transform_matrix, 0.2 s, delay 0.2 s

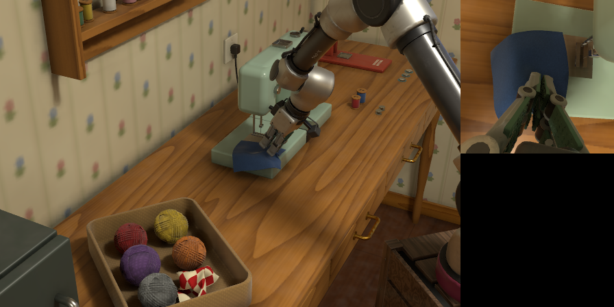R 452 -743 837, 29 -41 -87, -82 -57 0, 3. Camera 995 694 1678, -25 -83 -49, -96 29 0
matrix: 0.493 -0.821 0.287 0.452 -0.712 -0.571 -0.410 -0.743 0.500 -0.002 -0.866 0.837; gripper: 0.003

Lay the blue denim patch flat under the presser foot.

matrix: 0.493 -0.821 0.287 0.452 -0.712 -0.571 -0.409 -0.743 0.500 -0.003 -0.866 0.832; gripper: 0.032
